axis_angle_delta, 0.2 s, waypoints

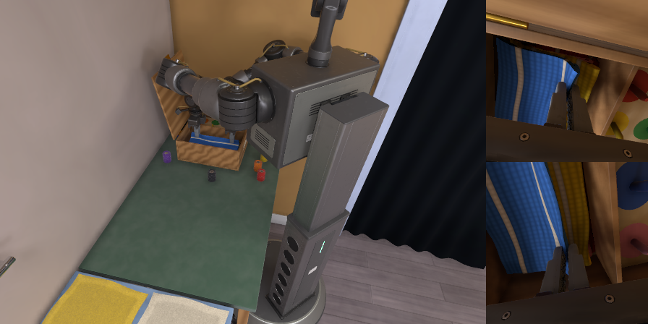R 467 7 87, 3 -4 -100, 70 -72 5, 6. L 596 132 87, 4 -4 -100, 70 -72 5, 4. Base. Camera -516 663 969, 61 -45 -65, -56 -83 6

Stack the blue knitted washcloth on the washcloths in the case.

right position: 0.6 -0.7 -0.4; rotation: -0.64 -0.77 0.03 1.2; gripper: 0.7
left position: 0.7 -0.7 -0.3; rotation: -0.67 -0.72 -0.18 1.4; gripper: 0.1
base: 0.0 0.0 0.0
